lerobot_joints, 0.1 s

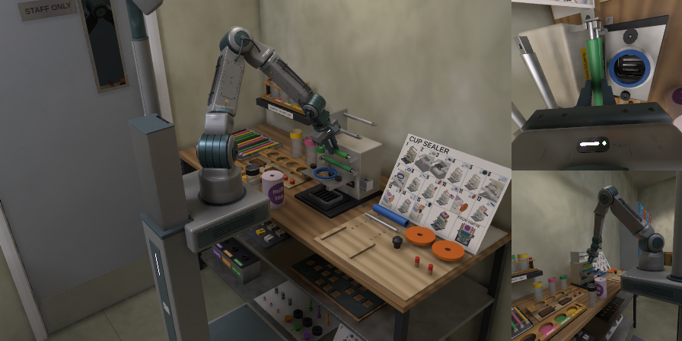R joints -44 39 -55 123 85 29 18, 569 2 982, 43 0 -90, -90 0 -43, 17. Torso joints 589. Base. Camera -618 -1255 1785, 49 75 -46, 82 -57 -7
{"j1.pos": -44.3, "j2.pos": 39.0, "j3.pos": -54.7, "j4.pos": 122.8, "j5.pos": 84.5, "j6.pos": 29.0, "j7.pos": 17.9, "grip.pos": 15, "t1.pos": 589.1, "forward.pos": 0.0, "left.pos": 0.0, "turn_left.pos": 0.0}

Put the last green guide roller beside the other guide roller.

{"j1.pos": -43.9, "j2.pos": 39.3, "j3.pos": -54.1, "j4.pos": 122.9, "j5.pos": 85.6, "j6.pos": 28.8, "j7.pos": 17.0, "grip.pos": 7, "t1.pos": 589.1, "forward.pos": 0.1, "left.pos": 0.0, "turn_left.pos": 0.0}
